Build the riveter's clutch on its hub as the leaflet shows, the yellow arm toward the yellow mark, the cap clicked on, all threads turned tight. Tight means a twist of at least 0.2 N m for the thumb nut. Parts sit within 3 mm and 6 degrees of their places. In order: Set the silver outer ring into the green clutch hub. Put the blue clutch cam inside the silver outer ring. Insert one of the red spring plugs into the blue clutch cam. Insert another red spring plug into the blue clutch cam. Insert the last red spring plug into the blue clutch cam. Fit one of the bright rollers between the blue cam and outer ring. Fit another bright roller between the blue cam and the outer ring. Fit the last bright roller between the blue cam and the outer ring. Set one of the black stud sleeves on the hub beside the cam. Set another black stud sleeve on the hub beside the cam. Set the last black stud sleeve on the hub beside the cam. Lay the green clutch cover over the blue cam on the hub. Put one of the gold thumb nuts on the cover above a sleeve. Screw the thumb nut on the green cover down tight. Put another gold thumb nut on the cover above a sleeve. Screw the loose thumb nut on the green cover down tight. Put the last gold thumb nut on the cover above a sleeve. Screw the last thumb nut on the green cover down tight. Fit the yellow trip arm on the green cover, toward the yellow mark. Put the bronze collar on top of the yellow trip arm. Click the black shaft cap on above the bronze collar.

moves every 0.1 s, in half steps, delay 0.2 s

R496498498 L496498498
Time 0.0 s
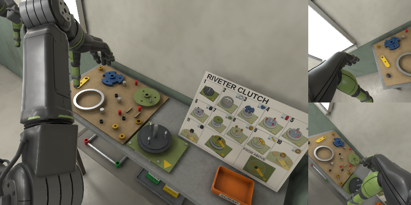C543 R460585371499600499534501594096t515488623i521606624m504606625r487607622l472604602e465574285 L384598440500600500467500406096t515512623i521394624m504394625r487393622l472396602e308586415

hold
Li501500500r500511501l500502501
Li502500500m501500500r500542494l502524507
L499498498i502500500m502500500r502563467l506554496
Lr503551448l507561468
Lr502523457l505538455
Ll501511465
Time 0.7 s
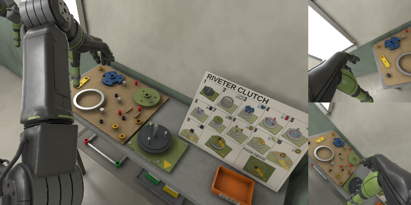C543 R460585371499600499534501594096t515488623i521606624m504606625r487607622l472604602e465574285 L384598440500600500467500406096t515512623i523395624m506394625r489457591l477451597e309586415

Ll500500486
Lr500500498l500499494
Lr500500498 B501497498
Lr500500498 B502491494
R502498499 Lr500500498 B504482488
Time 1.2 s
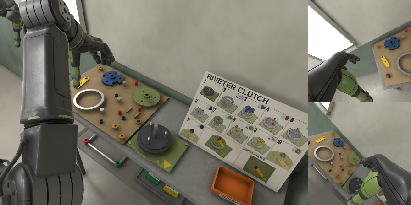C543 R460585371499600499534501594096t515488623i521606624m504606625r487607622l472604602e465574284 L385598440501600500467500406096t515512623i523394624m506394625r490461569l478461561e309586415

B506473482
Lr500500498 B507464476
Lr500499499 B509457471
Lr500499499 B510451468
B510447465
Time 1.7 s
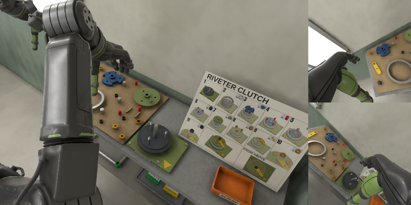C543 R480584360499600499541501591096t515488623i521606624m504606625r487607622l472604602e479574273 L410598434501600500460500409096t515512623i523394624m506394625r490460567l478461560e333586415

B511443463
B511441461
B511441461
B511442461
B511445463
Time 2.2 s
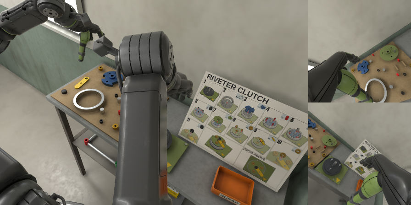C543 R518585335499600499554501584096t515488623i521606624m504606625r487607622l472604602e503574249 L459598418500600500447500415096t515512623i523394624m506394625r490460566l478461560e379586410

B510448466
B509453469
B508460473
B507468478
B505476484
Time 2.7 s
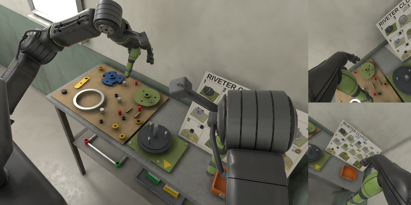C543 R546585308499600499564501577096t515488623i521606624m504606625r487607622l472604602e520574225 L499598398500600500436500423096t515512623i523394624m506394625r490460566l478461560e418586401

B503484490
B502493496
hold
hold
hold
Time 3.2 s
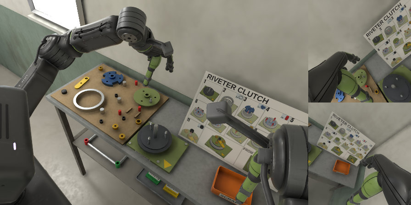C543 R553585300499600499567501575096t515488623i521606624m504606625r487607622l472604602e525574218 L508598392500600500434500425096t515512623i523394624m506394625r490460566l478461560e428586398

hold
hold
hold
hold
hold
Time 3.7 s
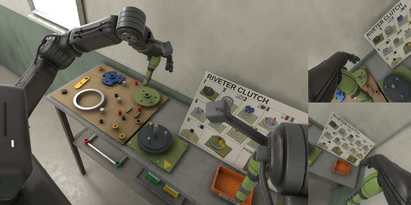C543 R553585300499600499567501575096t515488623i521606624m504606625r487607622l472604602e525574218 L509598392500600500434500425096t515512623i523394624m506394625r490460566l478461560e429586397

L496498500 E506500
R498498499 E528500
E560500
L498498499 E593500
E618500
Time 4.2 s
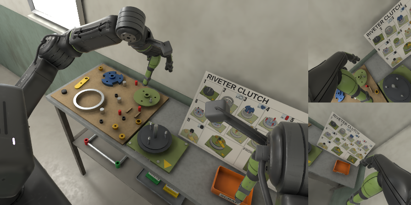C543 R553585300499600499567501575096t515488623i521606624m504606625r487607622l472604602e525574218 L508598392500600500434500425096t515512623i523394624m506394625r490460566l478461560e429586397

E629500
E625500
E605500
E573500
hold
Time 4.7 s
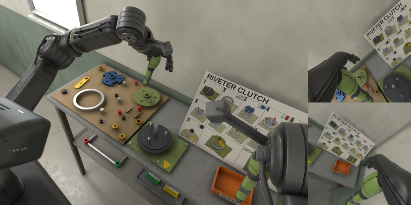C543 R553585301499600499567501575096t515488623i521606624m504606625r487607622l472604602e525574218 L509598392500600500434500425096t515512623i523394624m506394625r490460566l478461560e429586397

hold
hold
hold
hold
hold
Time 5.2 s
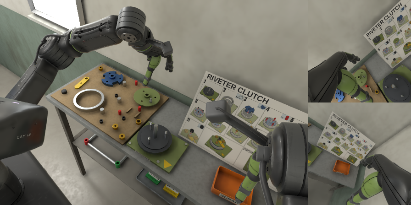C543 R553585300499600499567501575096t515488623i521606624m504606625r487607622l472604602e525574218 L509598392500600500434500425096t515512623i523394624m506394625r490460566l478461560e429586397

hold
L487508507500504500500t500489501i500515501m500512500
L475520516500508500500
L460536525500512500500t500486501i501513500m500512500
L450548533500518500500t500488500i501511500m500512500
L441556539500522500500t500488500i500512500m500512500
L437560540498522500500t500488500i500512500m500512500
L435562540498522500500t500489500i500512500m500512500
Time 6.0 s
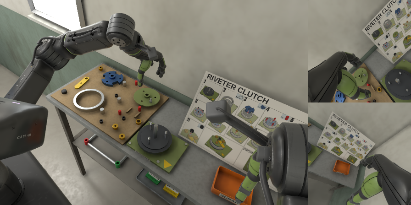C543 R553585301499600499567501575096t515488623i521606624m504606625r487607622l472604602e525574218 L500608398500600500426500433066t515495625i524415626m506412625r490460566l478461560e415596407

L437562542500524500500t500490500i500512500m500512500
L435562542500524500500t500491500i500505500m500512500e407548515
L435562542500522500500t500491500i500504500m500505500e407544507
L435562542498522500500t500497500m500504500e416552501
L437564542498522500500t500496500e419548494
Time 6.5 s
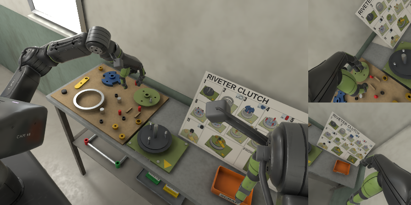C543 R553585301499600499567501575096t515488623i521606624m504606625r487607622l472604602e525574218 L482625410500600500413500451033t515479625i524431626m506430626r490460566l478461560e391611413

L437562542500524500500t500497499i500503499m500503499r500500499l501500499
L437562542500524500500t500499500i500501500m500501500r500500499
L437564542500522500500t500499500r501500500
L437564542500522500500i500499500r500500501
L437562542500522500500
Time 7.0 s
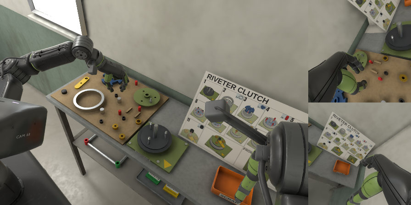C543 R553584301499600499567501575096t515488623i521606624m504606625r487607622l472604602e525574218 L463645423500600500404500474026t515474624i524433625m506433625r490460566l479461559e370622409

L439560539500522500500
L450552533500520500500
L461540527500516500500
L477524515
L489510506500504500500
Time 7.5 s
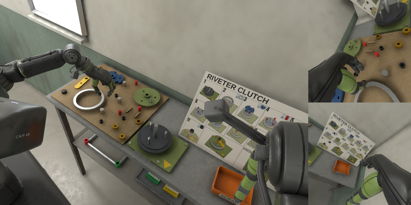C543 R553584301499600499567501575096t515488623i521606624m504606625r487607622l472604602e525574218 L450660432500600500400500491026t515474624i524433625m506433625r490460566l479461559e358627404

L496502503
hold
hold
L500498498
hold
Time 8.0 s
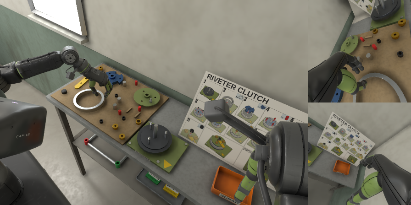C543 R553584301499600499567501575096t515488623i521606624m504606625r487607622l472604602e525574218 L447662434500600500400500494026t515474624i524433625m506433625r490460566l479461559e357627403

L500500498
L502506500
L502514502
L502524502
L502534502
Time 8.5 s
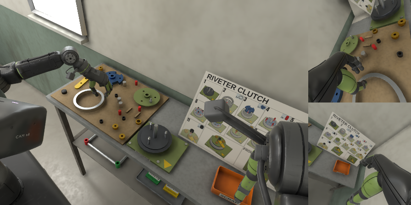C543 R553584301499600499567501575096t515488623i521606624m504606625r487607622l472604602e525574218 L447663434500600500400500494026t515474624i524433625m506433625r490460566l479461559e357627403

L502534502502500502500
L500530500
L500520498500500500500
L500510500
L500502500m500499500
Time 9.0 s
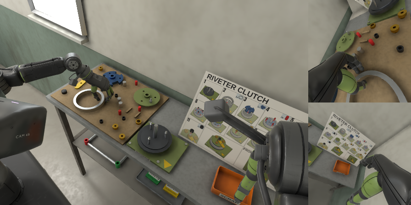C543 R553584301499600499567501575096t515488623i521606624m504606625r487607622l472604602e525574218 L448672434499600500400499494026t515474624i524433625m506433625r490460566l479461559e357629403

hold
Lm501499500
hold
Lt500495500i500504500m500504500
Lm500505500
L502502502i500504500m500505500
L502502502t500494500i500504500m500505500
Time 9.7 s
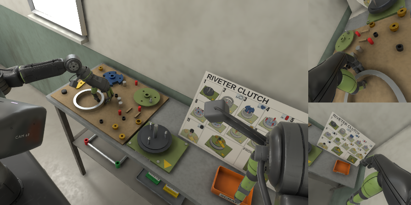C543 R553584300499600499567501575096t515488623i521606624m504606625r487607622l472604602e525574218 L448672434499600500400499494022t515473625i524436625m506436625r490460566l479461559e357629403

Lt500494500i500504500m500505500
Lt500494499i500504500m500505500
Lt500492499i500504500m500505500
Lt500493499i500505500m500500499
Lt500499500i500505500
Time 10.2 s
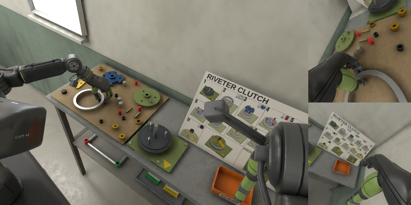C543 R553584300499600499567501575096t515488623i521606624m504606625r487607622l472604602e525574218 L448672435500600500400500494010t515466625i524441625m507442626r490460566l479461559e358629403

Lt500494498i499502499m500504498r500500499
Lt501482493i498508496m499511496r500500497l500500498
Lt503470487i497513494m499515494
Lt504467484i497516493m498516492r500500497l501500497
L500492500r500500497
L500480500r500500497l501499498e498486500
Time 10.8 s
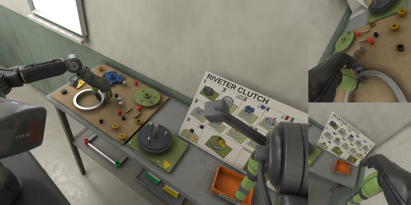C543 R553584300499600499567501575096t515488623i521606624m504606625r487607622l472604602e525574218 L448672435500600500400500494005t515464624i524444625m505443625r490460564l479461557e357629403

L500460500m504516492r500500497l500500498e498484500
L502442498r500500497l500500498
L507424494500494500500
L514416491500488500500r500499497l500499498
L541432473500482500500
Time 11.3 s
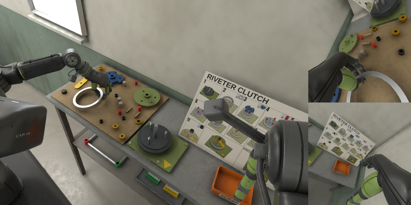C543 R553584301499600499567501575096t515488623i521606624m504606625r487607622l472604602e525574218 L448662434500600500400500493006t515466625i525445624m503445624r490460559l479461554e358626404

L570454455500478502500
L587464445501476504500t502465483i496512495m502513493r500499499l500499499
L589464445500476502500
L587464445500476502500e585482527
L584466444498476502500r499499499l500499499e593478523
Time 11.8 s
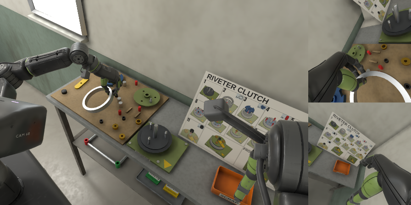C543 R553585301499600499567501575096t515488623i521606624m504606625r487607622l472604602e525574218 L467650424501600501404501473006t516467625i524445624m502446624r490459557l478459552e372624410

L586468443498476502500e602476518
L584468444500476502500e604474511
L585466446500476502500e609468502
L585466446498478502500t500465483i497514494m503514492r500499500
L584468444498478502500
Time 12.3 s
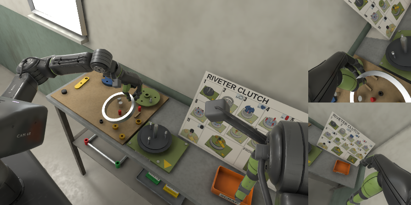C543 R553585301499600499567501575096t515488623i521606624m504606625r487607622l472604602e525574218 L493642408501600501414501450006t516467625i524445624m502446624r490458556l478458551e398618414

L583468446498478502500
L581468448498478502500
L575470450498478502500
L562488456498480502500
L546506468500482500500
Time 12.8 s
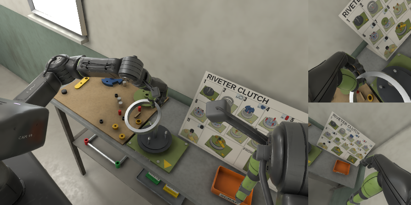C543 R553585301499600499567501575096t515488623i521606624m504606625r487607622l472604602e525575218 L514635395500600501425501434006t515467625i524445624m502446624r490457556l478458551e428610406

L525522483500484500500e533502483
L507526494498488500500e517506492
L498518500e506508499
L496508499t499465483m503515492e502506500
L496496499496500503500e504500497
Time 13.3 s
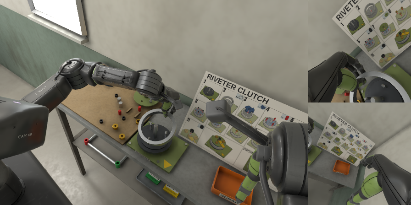C543 R553585301499600499567501575096t515488623i521606624m504606625r487607622l472604602e525574218 L522642390501600502434502425007t515467625i524445624m502446624r490457556l478458551e437611402

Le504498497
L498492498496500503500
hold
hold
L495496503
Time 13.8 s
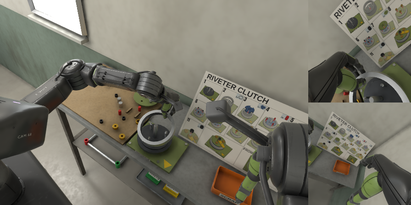C543 R553585300499600499567501575096t515488623i521606624m504606625r487607622l472604602e525574218 L522642390500600501434501425006t514467625i524446624m502446624r490457556l478458551e437611402

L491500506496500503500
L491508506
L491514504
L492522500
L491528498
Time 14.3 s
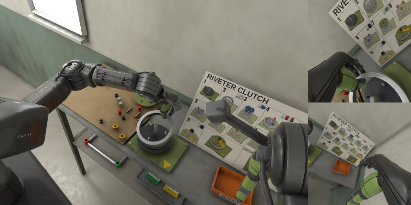C543 R553585301499600499567501575096t515488623i521606624m504606625r487607622l472604602e525574218 L521646391499600500434500425006t514467625i524446624m502446624r490457556l478458551e436613403

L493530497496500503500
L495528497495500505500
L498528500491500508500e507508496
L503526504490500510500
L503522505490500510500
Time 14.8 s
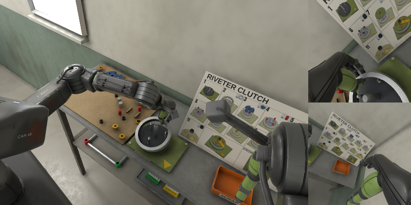C543 R553585301499600499567501575096t515488623i521606624m504606625r487607622l472604602e525574218 L520656391496600497434495425006t514467625i524446624m502446624r490457556l478458551e435618403

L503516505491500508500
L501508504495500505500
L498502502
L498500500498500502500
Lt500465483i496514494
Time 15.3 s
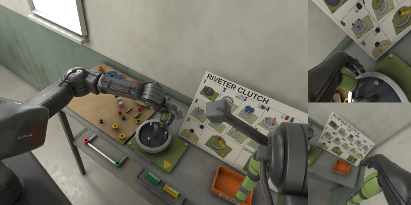C543 R553585301499600499567501575096t515488623i521606624m504606625r487607622l472604602e525574218 L521660392491599493434489426006t514466624i524446624m503446624r490457556l478458551e437620402

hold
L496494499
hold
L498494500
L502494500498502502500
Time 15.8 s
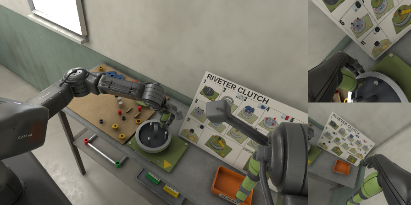C543 R553585301499600499567501575096t515488623i521606624m504606625r487607622l472604602e525574218 L521660392491599493434488426006t513466624i523445624m503446624r490457556l478458551e437620402

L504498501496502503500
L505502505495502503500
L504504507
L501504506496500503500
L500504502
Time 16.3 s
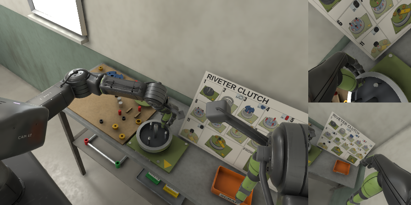C543 R553585301499600499567501575096t515488623i521606624m504606625r487607622l472604602e525574218 L523662393489599490433485427006t513466624i523445624m503446624r490457556l478458551e439621401

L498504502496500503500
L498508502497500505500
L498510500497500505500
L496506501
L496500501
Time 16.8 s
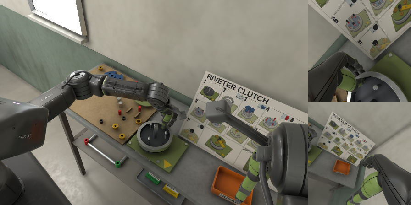C543 R553585300499600499567501575096t515488623i521606624m504606625r487607622l472604602e525574218 L523665393485598487434481427006t513466624i523445625m503446624r490457556l478458551e440622401

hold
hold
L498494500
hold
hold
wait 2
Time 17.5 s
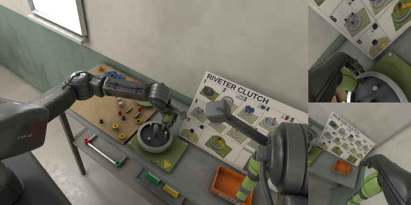C543 R553585301499600499567501575096t515488623i521606624m504606625r487607622l472604602e525574218 L523665393485598487434480427006t513466624i523445625m503446624r490457556l478458551e440622401

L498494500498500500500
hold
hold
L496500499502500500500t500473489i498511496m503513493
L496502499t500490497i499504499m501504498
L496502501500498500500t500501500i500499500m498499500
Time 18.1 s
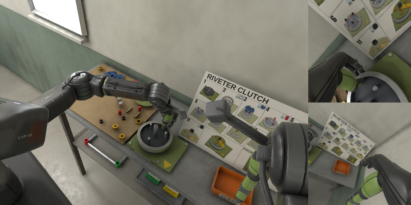C543 R553585301499600499567501575096t515488623i521606624m504606625r487607622l472604602e525574218 L523665393485598487434480427006t513466624i523445625m503445624r490457556l478458551e440622401

Lt500503500i500497500m496497500
Lt500505500i500495500m498495500
L496500499t501505499i501492500m500492500r500501502l500502503
L496488499500502500500t502504500m502494501r500502506l500501503
L498470498m503496501r500501504l501502505
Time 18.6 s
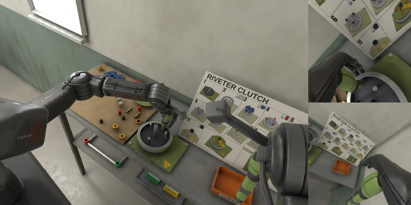C543 R553585301499600499567501575096t515488623i521606624m504606625r487607622l472604602e525574218 L523665393485598487435481426016t513471624i523439625m502440625r490458557l478458551e440623401

L498444500t501499500l501501502
L498428500t501498500m502499500r500500502l500500502
L498424498l500500502
L498430498r500500502
L498448498r500500502
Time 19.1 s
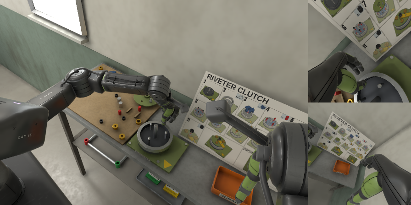C543 R553585300499600499567501575096t515488623i521606624m504606625r487607622l472604602e525574218 L523652393485598487434481427021t515472624i524436625m506436625r490459562l478460556e441615400

L498466500r500500502l500500502
L498482500r500500502
hold
Lr500501501l501500501
Lr500501501
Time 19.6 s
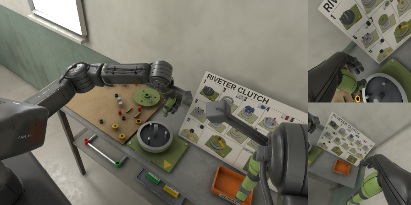C543 R553585301499600499567501575096t515488623i521606624m504606625r487607622l472604602e525574218 L523642393485598487434481427021t515471624i524436625m506435625r490460566l479460559e442611398

Ll501501501
hold
L496498501
L494496501
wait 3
Lt500501500i500498501m500501500
Lt500509502i499488503m499508494
Lt500524502i498473502m499519477
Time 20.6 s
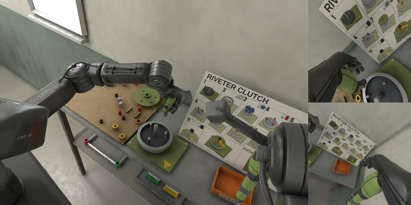C543 R553585300499600499567501575096t515488623i521606624m504606625r487607622l472604602e525574218 L523642393485598487434481427022t515472624i524434626m506436625r490460566l479461560e442611398

Lt500533500i494469499m500520461
Lt500530497i495472496m501511459
Lt500520496i494484496m501503476
hold
Lm500499496
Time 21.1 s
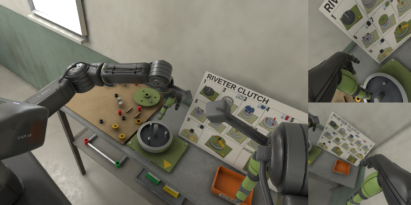C543 R553585300499600499567501575096t515488623i521606624m504606625r487607622l472604602e525574218 L523642393485598487434481427069t515510623i516395624m506457578r490460566l479461560e442611398

hold
hold
hold
L486502511500502500500t500494502i500506502e486498509
L475506526500504498500t500484501i500518498e468504521
L460510543499506494500t500483499e448516533
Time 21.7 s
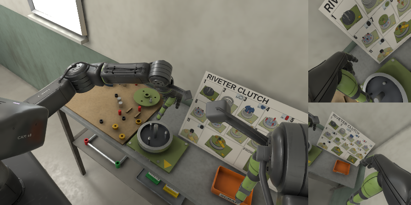C543 R553585300499600499567501575096t515488623i521606624m504606625r487607622l472604602e525574218 L522642394485598487434481428071t515511623i515395624m506456574r490460566l479461560e441611399

L446514556499508494500t500488496i500512492e436520538
L437518568498510492500t501491491i501512484
L434520573498512492500t501489485
L432520576498512492500i500503493
L432520574498512492500t500496492i500501498
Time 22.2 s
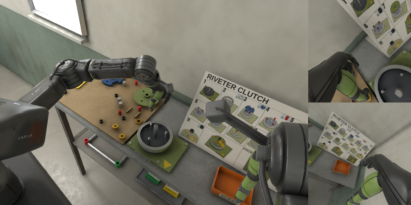C543 R553585301499600499567501575096t515488623i521606624m504606625r487607622l472604602e525574218 L510647408490599488428484433037t516491618i516421612m506456574r490460566l479461560e422617409

L432520574498510492500t499499499i500502499
L432520576498510492500t500496500i501506498m500500498r500500498l500499498e419520511
L432520576498512492500t500499500i500502500m500501500r500499500l500500499e428516507
L432520576498512492500t501495498i501504499m500500498r500499498l500500498e433520502
L432522576496510493500t500501499i499497501m500500501r500500501l500500501e438518499
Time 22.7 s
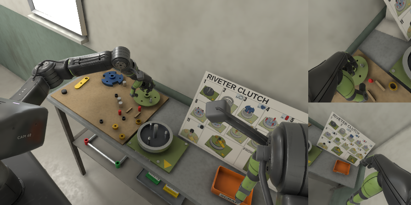C543 R553584301499600499567501575096t515488623i521606624m504606625r487607622l472604602e525574218 L491653429496599487420489441026t516482608i517426607m506456573r490460565l479461559e399624414

L434520575496510493500t500501499
L434522573496512493500i499497501
L432518574498512492500i500499500
L434520575498510492500
L434522575497510495500
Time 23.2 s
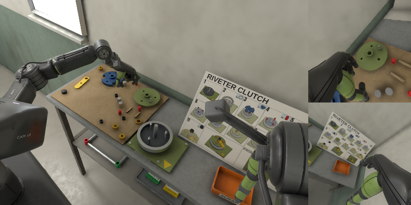C543 R553585301499600499567501575096t515488623i521606624m504606625r487607622l472604602e525574218 L473659450501599484413493451027t516482607i516424608m506456574r490460566l478461559e386629413

L434520573499512494500
L435520571498512492500
L445516560499510494500
L458512545499508496500
L475506528
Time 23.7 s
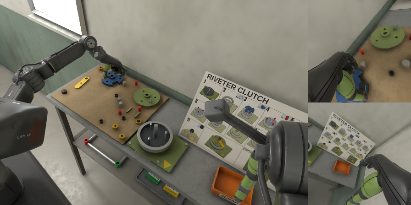C543 R553585301499600499567501575096t515488623i521606624m504606625r487607622l472604602e525574218 L455665470507598481408498460027t516482607i516424608m506456574r490460566l478461560e387631413

L488502513500502500500
L495498503
hold
hold
hold
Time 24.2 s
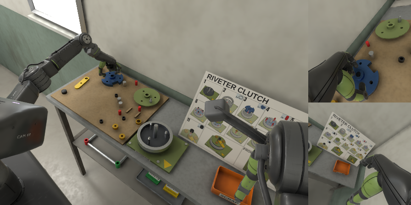C543 R553585301499600499567501575096t515488623i521606624m504606625r487607622l472604602e525574218 L451667476507598480407500463027t516482607i516424608m506456574r490460566l478461560e391630413

hold
L500496498
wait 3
L502502502
L505506505
L508512507502500500500
L508518509
